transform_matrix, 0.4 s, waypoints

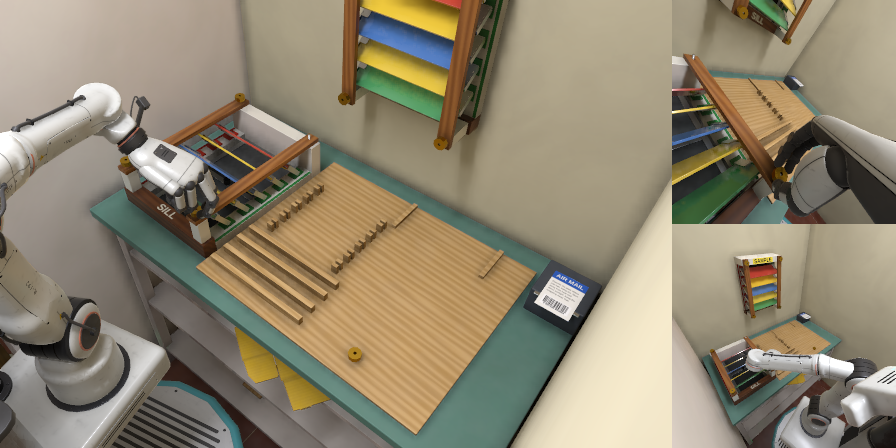R 431 -47 148, 2 -7 -100, 14 -99 7, 18, tips 20 48 175, 34 87 176, 9 88 176, -14 58 84, -30 58 76. Base. Camera -261 -710 1034, 64 28 -72, 42 -91 2
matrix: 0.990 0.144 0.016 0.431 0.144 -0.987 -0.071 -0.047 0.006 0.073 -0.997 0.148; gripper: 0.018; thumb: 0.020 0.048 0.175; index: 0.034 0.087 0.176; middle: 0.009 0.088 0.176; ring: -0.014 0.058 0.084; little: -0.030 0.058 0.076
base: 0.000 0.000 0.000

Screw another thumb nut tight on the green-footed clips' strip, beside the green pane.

matrix: 0.984 -0.179 -0.010 0.432 -0.179 -0.981 -0.070 -0.048 0.003 0.071 -0.997 0.148; gripper: 0.002; thumb: 0.025 0.072 0.167; index: 0.032 0.077 0.173; middle: 0.008 0.076 0.172; ring: -0.014 0.060 0.080; little: -0.030 0.059 0.073
